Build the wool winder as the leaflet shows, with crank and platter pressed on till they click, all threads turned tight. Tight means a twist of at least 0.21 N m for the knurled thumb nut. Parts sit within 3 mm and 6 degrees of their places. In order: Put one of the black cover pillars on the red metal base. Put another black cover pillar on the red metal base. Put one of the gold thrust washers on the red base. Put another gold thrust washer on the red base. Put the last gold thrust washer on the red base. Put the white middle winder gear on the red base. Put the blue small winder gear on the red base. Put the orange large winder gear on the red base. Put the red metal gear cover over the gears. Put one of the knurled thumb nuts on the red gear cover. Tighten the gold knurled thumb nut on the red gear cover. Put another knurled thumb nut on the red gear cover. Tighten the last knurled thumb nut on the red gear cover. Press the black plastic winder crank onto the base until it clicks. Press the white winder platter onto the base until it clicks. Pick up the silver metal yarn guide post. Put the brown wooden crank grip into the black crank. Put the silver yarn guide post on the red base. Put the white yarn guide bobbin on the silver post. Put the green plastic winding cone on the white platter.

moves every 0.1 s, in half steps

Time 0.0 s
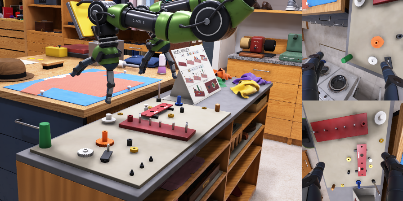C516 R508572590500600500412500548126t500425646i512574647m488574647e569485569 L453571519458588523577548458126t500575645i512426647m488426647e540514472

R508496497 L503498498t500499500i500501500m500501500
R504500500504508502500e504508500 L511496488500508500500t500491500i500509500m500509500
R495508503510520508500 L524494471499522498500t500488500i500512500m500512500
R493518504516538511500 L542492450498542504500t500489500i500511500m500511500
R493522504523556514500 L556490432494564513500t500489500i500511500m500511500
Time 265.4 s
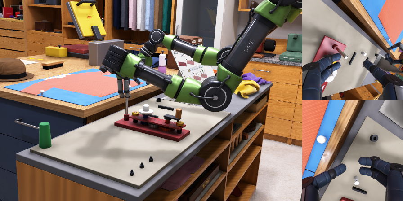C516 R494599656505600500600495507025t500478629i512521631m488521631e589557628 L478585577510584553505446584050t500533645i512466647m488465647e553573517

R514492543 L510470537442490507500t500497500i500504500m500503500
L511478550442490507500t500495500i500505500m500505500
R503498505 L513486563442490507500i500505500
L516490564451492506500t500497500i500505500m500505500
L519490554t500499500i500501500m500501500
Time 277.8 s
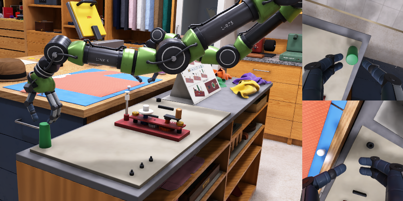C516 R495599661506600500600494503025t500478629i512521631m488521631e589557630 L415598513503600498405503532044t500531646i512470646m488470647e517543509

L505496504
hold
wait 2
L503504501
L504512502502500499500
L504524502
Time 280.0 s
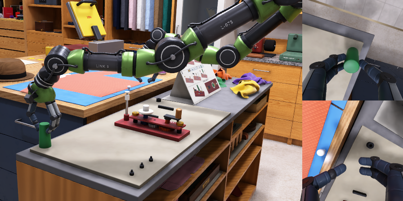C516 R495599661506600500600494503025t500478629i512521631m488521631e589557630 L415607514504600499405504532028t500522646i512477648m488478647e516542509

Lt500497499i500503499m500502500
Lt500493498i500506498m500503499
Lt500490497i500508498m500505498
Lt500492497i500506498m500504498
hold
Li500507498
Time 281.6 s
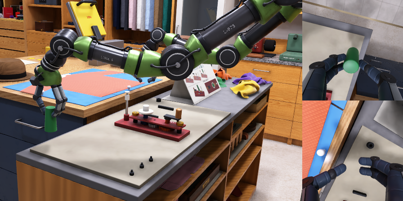C516 R495599661506600500600494503025t500478629i512521631m488521631e589557630 L421592518503600499408503539026t500521645i512477647m488478647e520547510

L606412567502528499500t500492498i500509498m500507498
L621424574501530497500
L631442579501532497500t500491497i500509497
L633458582499534496500
L637474584499534496500
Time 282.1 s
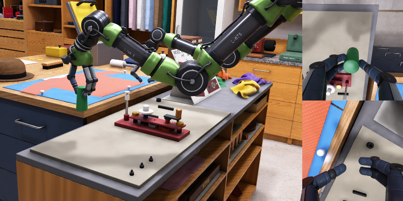C516 R495599661506600500600494503025t500478629i512521631m488521631e589557630 L445578533503600498419503558026t500521645i512477647m488479646e534560515

L638484586499534496500
L640492585501534497500
L640498585501534497500
L640502585501534497500
L638504586501532497500
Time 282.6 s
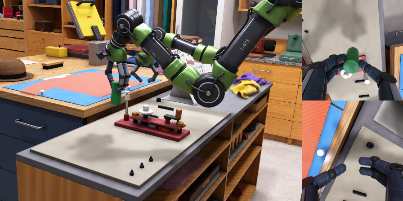C516 R495599661506600500600494503025t500478629i512521631m488521631e589557630 L473577550503600497435504576026t500521645i512477647m488479646e550571521

L635508586501528497500
L629510580501524497500
L610516569501520497500
L586516551501514497500
L554514531501510497500
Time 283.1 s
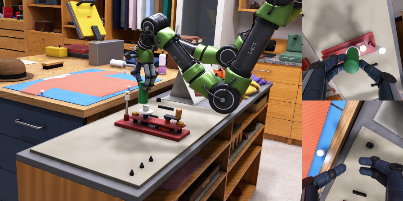C516 R495599661506600500600494503025t500478629i512521631m488521631e589557630 L496580565503600497447504584026t500521645i512477647m488479646e564577523

hold
hold
hold
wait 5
L501500497
hold
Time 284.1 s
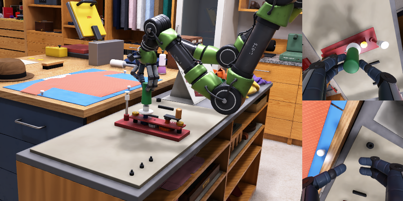C516 R495599661506600500600495503025t500478629i512521631m488521631e589557630 L497581566504600497448505585026t500521645i512477647m488479646e566577523

hold
hold
L503502501
L502506503499498498500
L502510503
L501510502
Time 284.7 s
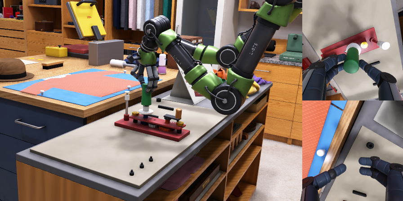C516 R495599661506600500600495503025t500478629i512521631m488521631e589557630 L497582566505600497448505585026t500521645i512477647m488479646e566577523

L503512501
L502514499
L502520499
L502522499t500494498i500507498m500505498
L503522501t500498500i500502500m500502500
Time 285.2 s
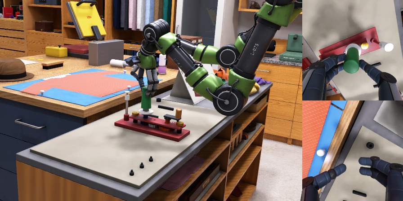C516 R495599661505600500600495503025t500478629i512521631m488521631e589557630 L497586566505600497447506585026t500521645i512477647m488479646e568578522

L503518501t500501500i500499500m500499500
L503512501t500502500i500498500m500498500
Lt500503500i500497500m500496500
Lt500504500i500496500m500495500
Lt500504500m500496500
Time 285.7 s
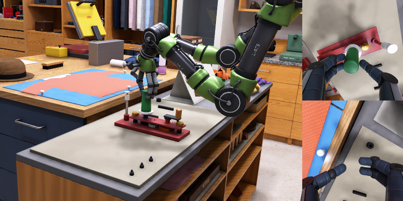C516 R495599661506600500600495503025t500478629i512521631m488521631e589557630 L497588566505600497447505585033t500525646i512474647m488475647e570578522

Li500499500m500498500
hold
L503488498
L503470498
L502448499t500506500i500495500m500495500
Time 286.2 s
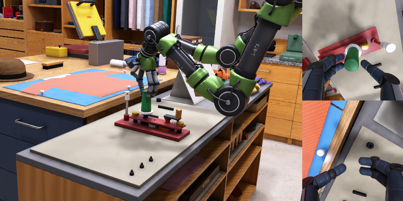C516 R495599661506600500600495503025t500478629i512521631m488521631e589557630 L497586566505600497447505585038t500528646i512473647m488473647e569578522

L503434501500502500500
L514432503500506500500
L535438506500510500500
L568450513500516500500
L604460520500522500500
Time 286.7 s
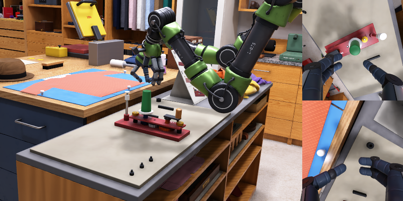C516 R495599661506600500600494503025t500478629i512521631m488521631e589557630 L504574568504600497453505588048t500533646i512468647m488468647e565576525

L618472523500524500500
L613482522502520499500
L584492514501514497500
L549498509
hold
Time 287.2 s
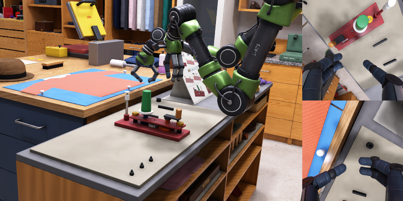C516 R495599661505600500600495503025t500478629i512521631m488521631e589557630 L522571571504600496463505593048t500533646i512468647m488468647e573579524

hold
hold
hold
hold
hold
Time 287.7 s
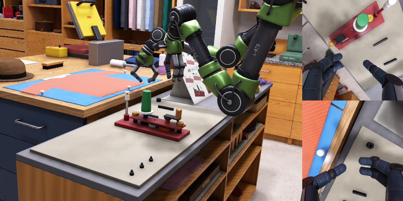C516 R495599661505600500600495503025t500478629i512521631m488521631e589557630 L522571571505600496463505593048t500533646i512468647m488468647e573579524

L502498499
hold
hold
hold
hold
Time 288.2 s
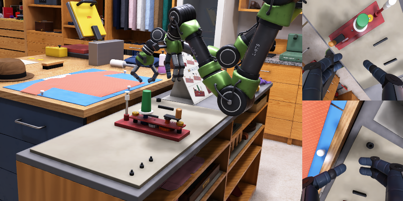C516 R495599661506600500600494503025t500478629i512521631m488521631e589557630 L522571571505600496463505593048t500533646i512468647m488468647e573579524

done
